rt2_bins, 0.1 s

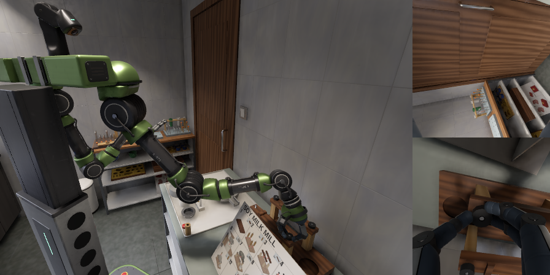R 272 -811 172, 1 1 -100, 33 94 1, 18, tips 0 -19 143, 12 13 145, -12 19 146. L 598 58 341, 90 -28 -33, -30 14 -94, 126, tips 0 103 127, 12 -102 129, -12 -102 129. Base. Camera -381 -786 805, 83 43 -36, 46 -89 -1

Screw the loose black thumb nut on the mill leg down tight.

0 128 128 127 128 128 89 249 128 129 127 128 127 127 128 126 128 128 128 128 128 128 128 0 128 128 128 128 128 128 128 128 128 128 128 128
